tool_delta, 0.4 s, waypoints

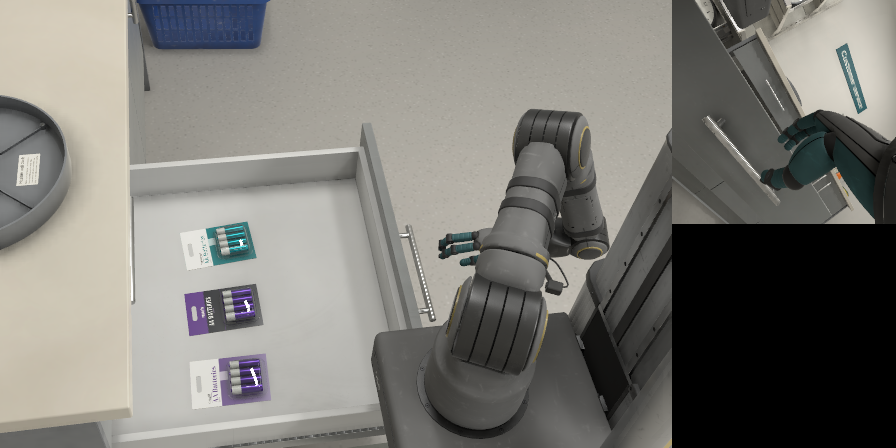R 260 1156 843, -64 75 16, -77 -63 -12, 41, tips 13 13 105, 18 66 105, 3 66 105. Camera 1252, 4 79 62, 100 -5 0

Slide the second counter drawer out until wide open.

done
